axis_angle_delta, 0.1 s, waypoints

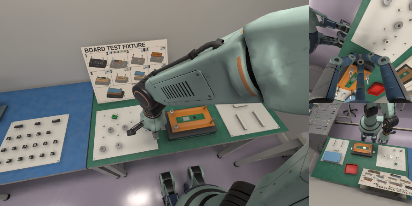R 262 163 132, 0 -2 -100, 100 0 0, 10, tips 0 -12 146, 11 6 146, -12 7 146. Base. Head -10 56. Camera 50 198 643, 55 -10 -83, -17 -98 0

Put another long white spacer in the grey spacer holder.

position: -0.2 3.0 -8.9; rotation: 0.94 0.32 0.08 1.4; gripper: 0.0; thumb: 0.0 1.1 -0.6; index: -1.4 -0.7 -0.8; middle: 1.6 -1.0 -1.0
base: 0.0 0.0 0.0
head: 0.1 -0.4
